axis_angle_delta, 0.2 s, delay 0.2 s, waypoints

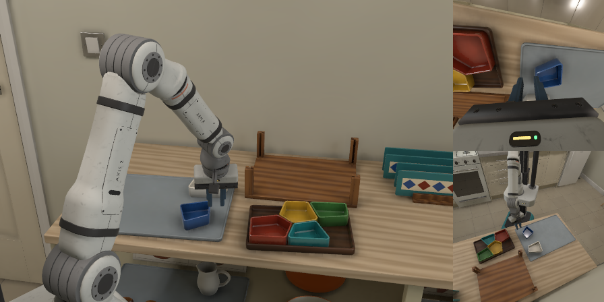R 536 158 101, 18 22 -96, -76 64 0, 22. Camera -283 -778 888, 60 66 -46, 73 -68 -1

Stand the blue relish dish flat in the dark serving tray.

position: -2.3 5.1 -0.5; rotation: -0.06 0.08 0.99 5.0
